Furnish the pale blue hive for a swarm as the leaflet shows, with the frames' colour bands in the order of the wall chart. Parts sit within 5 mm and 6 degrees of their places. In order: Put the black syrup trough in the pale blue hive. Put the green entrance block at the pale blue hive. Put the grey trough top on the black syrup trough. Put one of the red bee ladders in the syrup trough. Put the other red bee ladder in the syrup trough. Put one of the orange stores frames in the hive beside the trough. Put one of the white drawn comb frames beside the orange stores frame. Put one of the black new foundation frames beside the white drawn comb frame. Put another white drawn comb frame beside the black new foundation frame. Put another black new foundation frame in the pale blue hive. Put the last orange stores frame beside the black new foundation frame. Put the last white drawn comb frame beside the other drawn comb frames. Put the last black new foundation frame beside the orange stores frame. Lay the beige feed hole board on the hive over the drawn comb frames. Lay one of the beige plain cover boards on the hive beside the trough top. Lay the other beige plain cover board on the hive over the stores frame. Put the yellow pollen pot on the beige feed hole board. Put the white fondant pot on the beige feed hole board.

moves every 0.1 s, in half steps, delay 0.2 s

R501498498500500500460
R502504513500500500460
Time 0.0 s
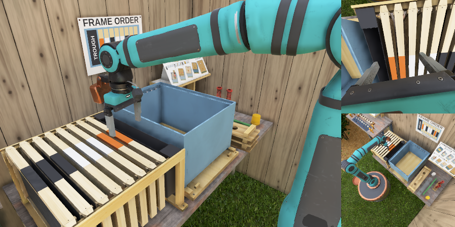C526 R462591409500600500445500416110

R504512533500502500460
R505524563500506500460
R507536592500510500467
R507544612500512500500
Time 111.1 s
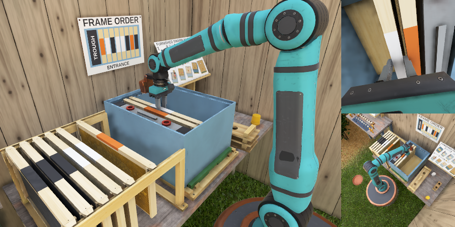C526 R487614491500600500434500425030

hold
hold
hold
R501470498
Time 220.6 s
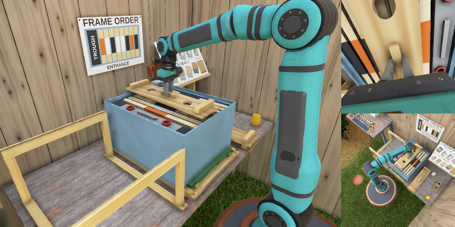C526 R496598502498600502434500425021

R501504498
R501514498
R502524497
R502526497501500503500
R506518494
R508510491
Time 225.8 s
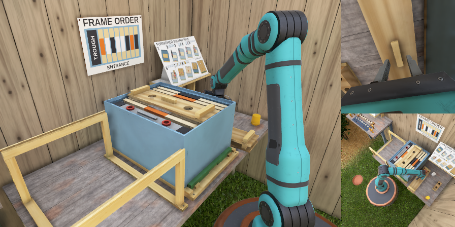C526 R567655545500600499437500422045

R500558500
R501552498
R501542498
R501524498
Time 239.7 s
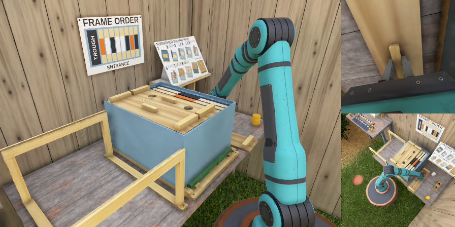C526 R567676545500600500437500422021

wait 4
R499468497
R499440497
R500398496503502499500
R502370492
R503352490504502500500
R503346490504502500500
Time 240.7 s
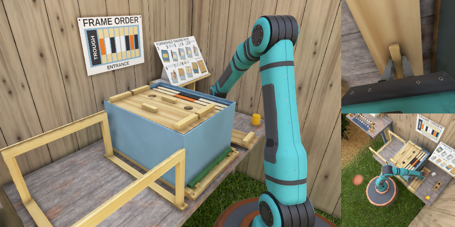C526 R567665545500600501437501423021

R503344490
R503346490504502498500
R502344489504502498500
R502344489504502498500
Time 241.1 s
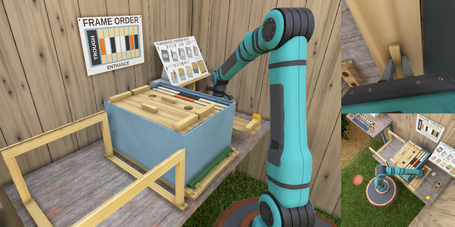C526 R568642544501600502436502423021

R499344490504502500500
R493346492504502500500
R482348492504502500500
R467352493504500498500
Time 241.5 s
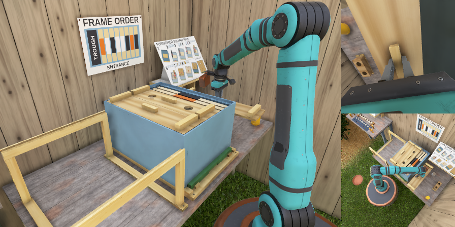C526 R567619542502600504435504424021

R444366484504498498500
R420384475504494498500
R397412459504492500500
R380434447504490500500
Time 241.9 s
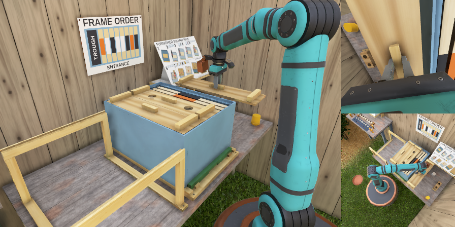C526 R560599541503600506435506424021

R373456440504492500500
R367472442504494500500
R362488451504500500500
R362504462504506500500
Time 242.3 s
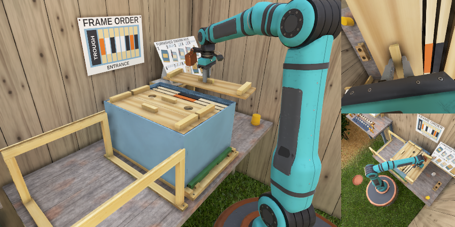C526 R542590533503600508439509421021

R381518475503510499500
R406528483503510499500
R440528488
R468524491502504501500
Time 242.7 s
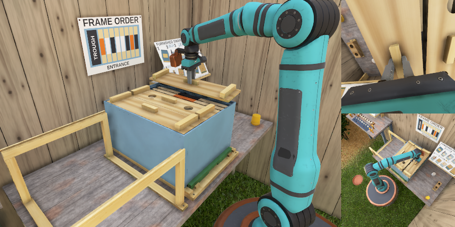C526 R523592528504599510436510424021

R487514495
R496506495500502500500
hold
R499498497
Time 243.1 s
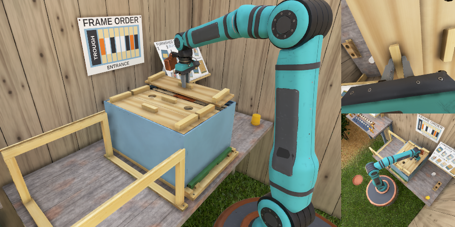C526 R519596527504599510434511425021

hold
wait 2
R501504498
R501516498
R503526499
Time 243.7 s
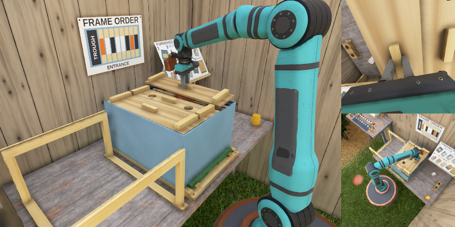C526 R518596527505599510434511425021

R503528499
R506520494
R508510491
R504506489498500499500
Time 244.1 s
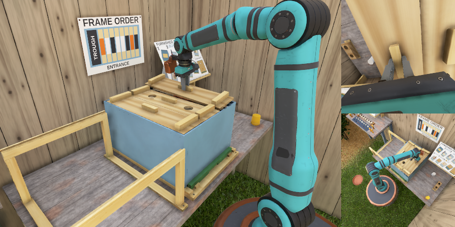C526 R519601528505599510434511425021

R501506491498500496500
R495508493
R492508493497500498500
R494504494494500503500
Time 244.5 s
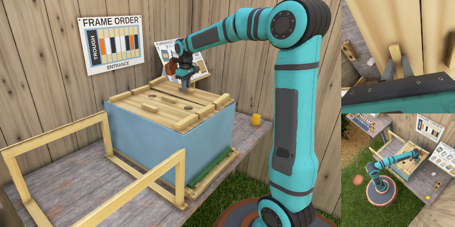C526 R519603527505599509434510425021

R498504496491500508500
R500506500489500512500
R502508501489500512500
R502504501491500508500
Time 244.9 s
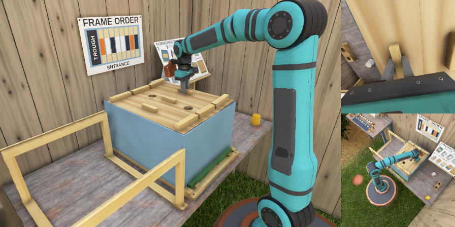C526 R518604526504600505434507425021

R503504499495500504512
hold
R501500498500500500500
hold
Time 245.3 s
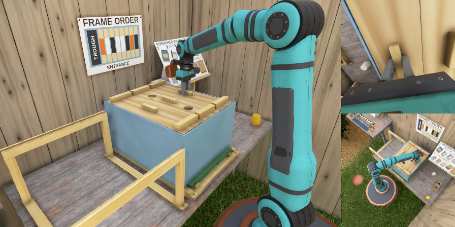C526 R519606526499600500434500425034

R501498498
hold
hold
hold
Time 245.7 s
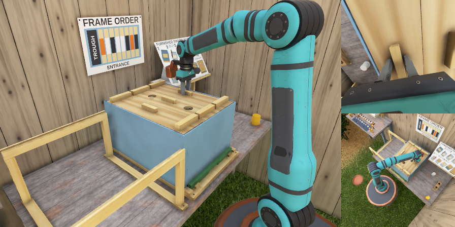C526 R519606526499600500434500425033

R501468498
R504442498
R518422506
R539426513500500500540
R574450529
